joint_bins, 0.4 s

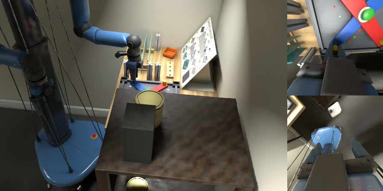R joints 0 -39 142 0 -95 0, 233 -215 190, 14 0 -99, 0 -100 0, 94. L joints 5 -9 110 0 -100 7, 378 241 117, 1 0 -100, 21 -98 0, 18. Torso joints 818. Base. Camera 1025 -688 1043, -39 62 -69, 84 55 2

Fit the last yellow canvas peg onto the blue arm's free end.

128 128 128 128 128 128 255 128 128 126 128 130 128 25 128 128 128 128
